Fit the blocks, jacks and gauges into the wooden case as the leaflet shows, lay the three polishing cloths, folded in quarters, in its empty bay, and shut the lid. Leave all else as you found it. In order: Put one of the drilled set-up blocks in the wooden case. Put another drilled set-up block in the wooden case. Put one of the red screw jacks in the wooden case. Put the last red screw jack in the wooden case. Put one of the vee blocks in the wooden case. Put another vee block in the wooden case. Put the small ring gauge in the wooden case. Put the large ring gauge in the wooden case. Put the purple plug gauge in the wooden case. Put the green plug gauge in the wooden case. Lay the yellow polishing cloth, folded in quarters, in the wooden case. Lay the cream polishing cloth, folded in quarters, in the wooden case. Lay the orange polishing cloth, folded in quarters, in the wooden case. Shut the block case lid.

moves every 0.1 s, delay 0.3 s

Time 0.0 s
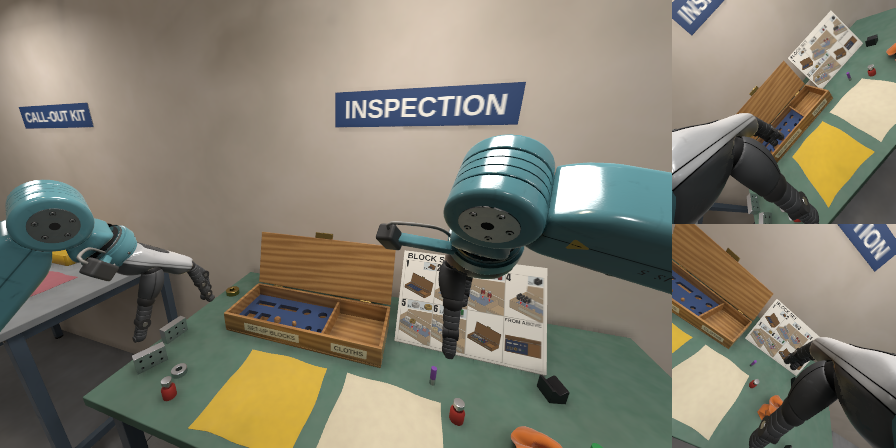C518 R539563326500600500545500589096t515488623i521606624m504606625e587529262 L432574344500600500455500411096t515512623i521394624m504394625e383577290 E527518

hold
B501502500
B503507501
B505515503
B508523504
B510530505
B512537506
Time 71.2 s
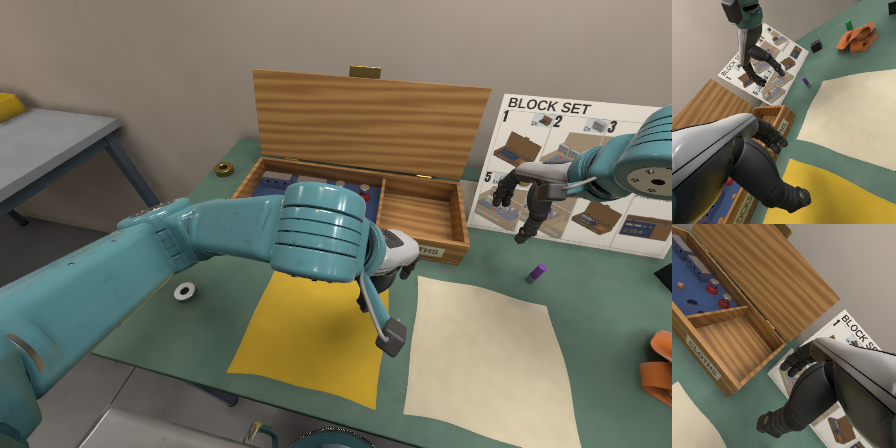C548 R575587326500600500504500600070t515504624i521589626m504589625e625542248 L517593296500600500427500432068t515494624i521412625m504412625e440576307 E512548

B497482500
B496475500
B495468500
B493462500
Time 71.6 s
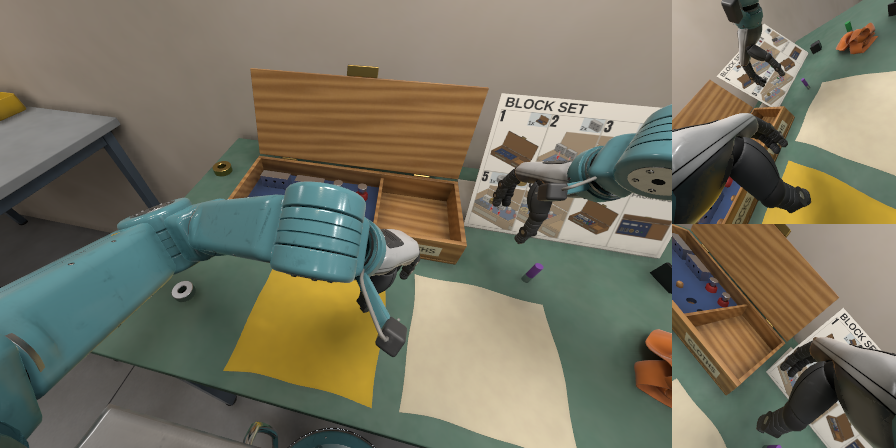C548 R575586326500600500504500600070t515504624i521589626m504589625e625542248 L517593296500600500427500432068t515494624i521412625m504412625e440577307 E512548

B492457500
B491451499
B491446499
B490442500
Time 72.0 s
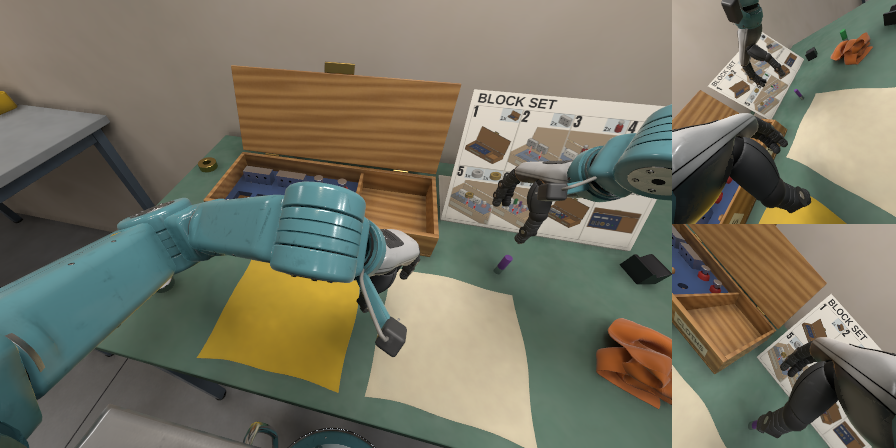C548 R575586326500600500504500600070t515504624i521589626m504589625e625542248 L517593296500600500427500432068t515494624i521412625m504412625e440577307 E512548

B489439500
B489436500
B489433500
B488431500
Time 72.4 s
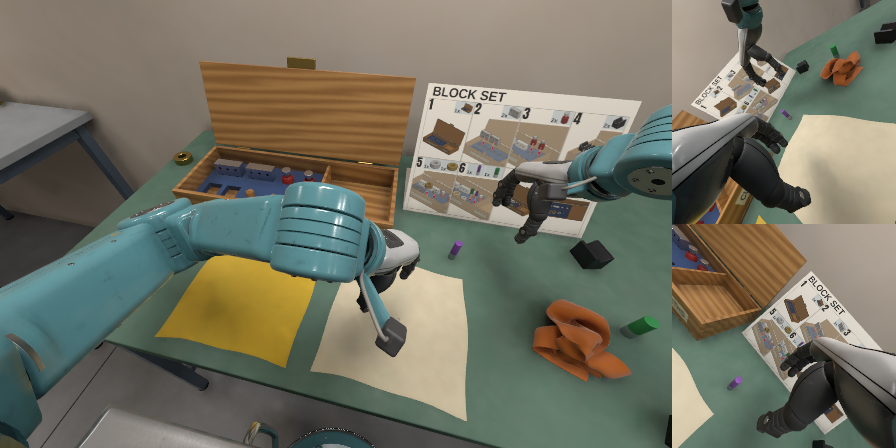C548 R575586326500600499504500600070t515504624i521589626m504589625e625542248 L517593296500600500427500432068t515494624i521412625m504412625e440577307 E512548

B488430500
B488430499
B488431499
B488432500
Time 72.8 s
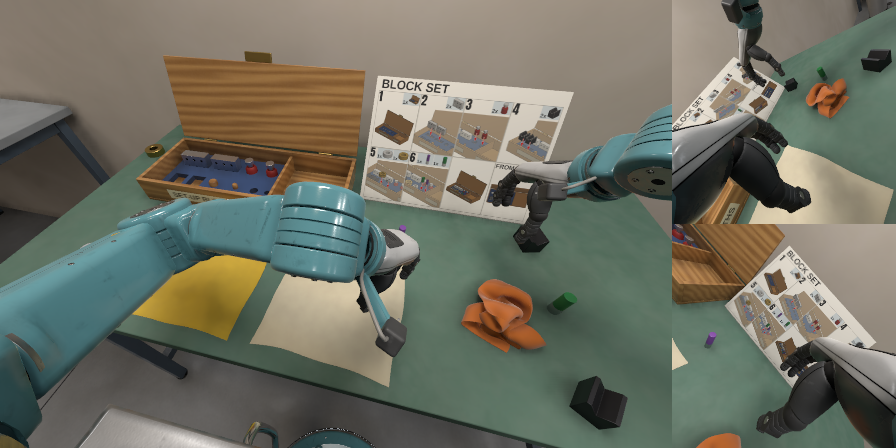C548 R575586326500600500504500600070t515504624i521589626m504589625e625542248 L517593296500600500427500432068t515494624i521412625m504412625e439577307 E512548

B488434500
B489436500
B490440500
B490444500
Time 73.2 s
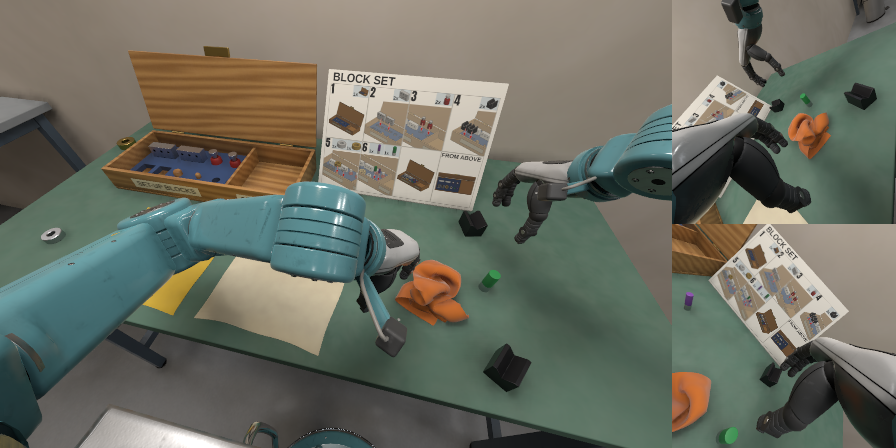C548 R575586326500600500504500600070t515504624i521589626m504589625e625542248 L517593296500600500427500432068t515494624i521412625m504412625e439577307 E512548

B491448499
B492453500
B493459500
B494465500
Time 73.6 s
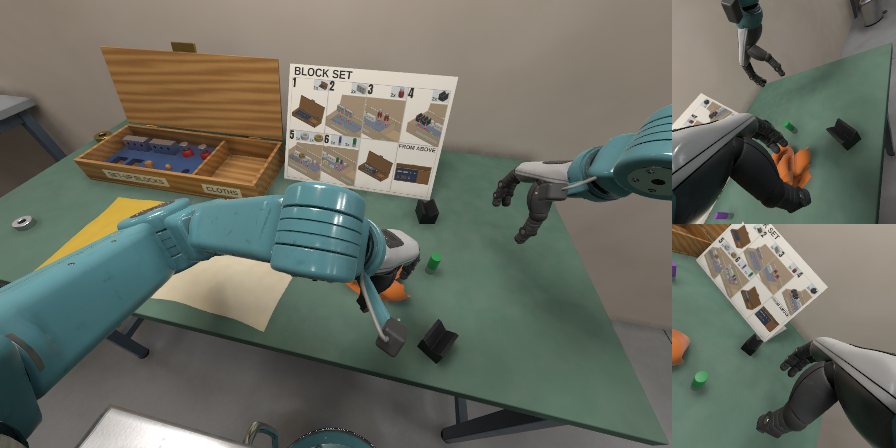C548 R575586326500600500504500600070t515504624i521589626m504589625e625542248 L517593296500600500427500432068t515494624i521412625m504412625e439577307 E512548

B495471500
B496477500
B497484500
B498492500
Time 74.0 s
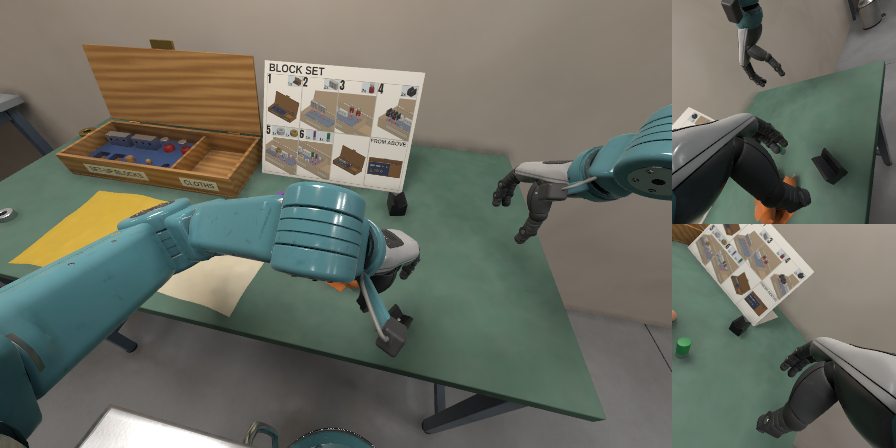C548 R575586326500600500504500600070t515504624i521589626m504589625e624542248 L517593296500600500427500432068t515494624i521412625m504412625e439576307 E512548

hold
hold
hold
hold
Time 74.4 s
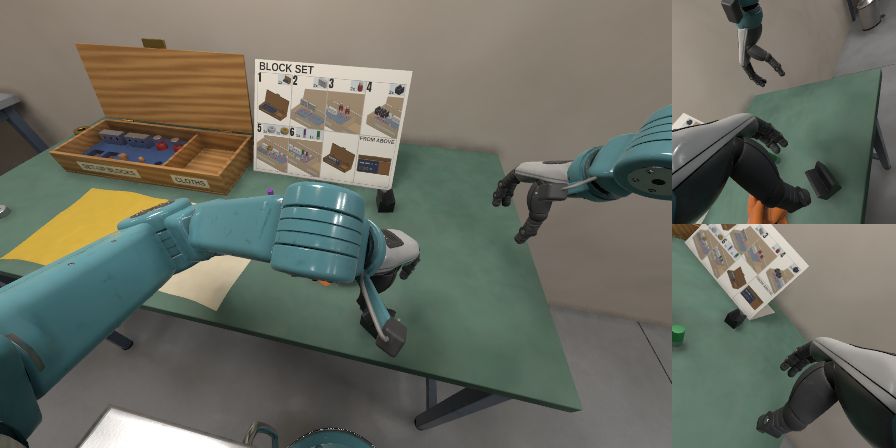C548 R575586326500600500504500600070t515504624i521589626m504589625e625542248 L517593296500600500427500432068t515494624i521412625m504412625e439576307 E512548

hold
hold
R497501504t500501500i500499500m500499500 L500502500
R493502508t500504500 L501503500e497495502
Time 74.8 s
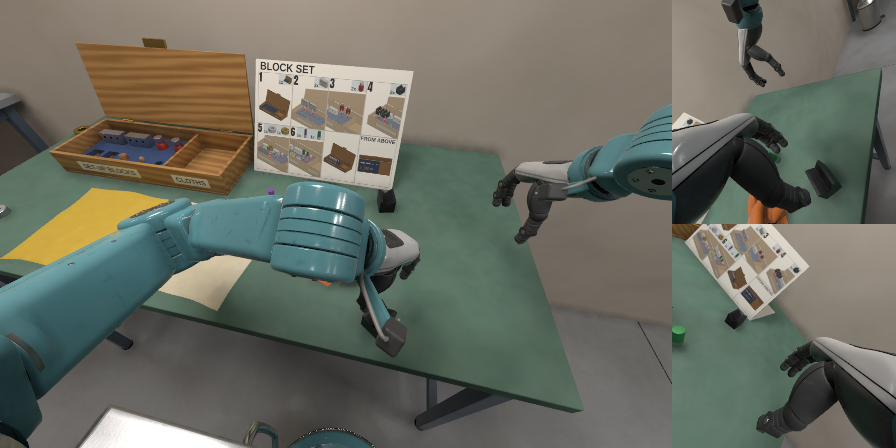C548 R575586326500600500504500600070t515504624i521589626m504589625e625542248 L517593296500600500427500432068t515494624i521412625m504412625e439577307 E512548

R488503513t500501500 L501506500e495493503
R483504518500499500500t500504500i500498500m501498500 L500508500e495495503
R478506525t500499500i500500499m501500500 L500511500e495501500
R475507529500499500500 L501512500
